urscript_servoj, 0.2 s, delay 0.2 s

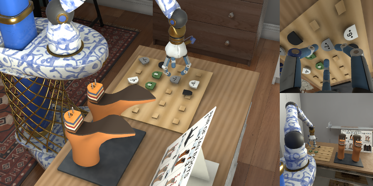R joints -40 45 -41 101 39 47 43, 548 81 69, 0 0 -100, 46 -89 0, 51, tips 0 -33 147, 29 17 147, -29 17 146. Torso joints 445. Base. Camera 882 -1193 1100, -27 70 -66, 94 35 -2
servoj([-0.6895, 0.7902, -0.7094, 1.7651, 0.6772, 0.8250, 0.7539])
rq_move(163)
set_thumb([0.000, -0.033, 0.147])
set_index([0.029, 0.017, 0.147])
set_middle([-0.029, 0.017, 0.146])
set_torso([0.445])
set_base([0.000, 0.000, 0.0000])

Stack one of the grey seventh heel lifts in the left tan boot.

servoj([-0.6794, 0.7983, -0.6967, 1.7684, 0.6884, 0.8075, 0.7418])
